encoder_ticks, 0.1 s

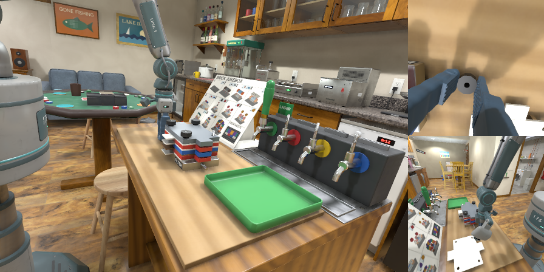R joints 10 50 109 0 21 4, 535 -88 29, 0 0 -100, 24 97 0, 28. Torso joints 258. Camera 228 -828 295, 53 79 -30, 84 -53 10
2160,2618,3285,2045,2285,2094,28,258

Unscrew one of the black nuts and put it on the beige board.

2160,2619,3285,2046,2286,2093,41,258
